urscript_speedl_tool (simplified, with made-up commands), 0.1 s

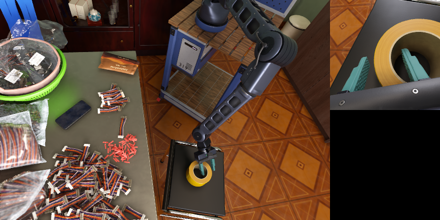R 364 1071 295, 28 68 -68, -92 -2 -40, 58. Camera 1571, 10 84 53, 99 -12 0

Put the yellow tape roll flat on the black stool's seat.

speedl(in_tool([0.028, 0.002, -0.034, 0.00, 0.00, 0.00]), a=5)
rq_move(120)
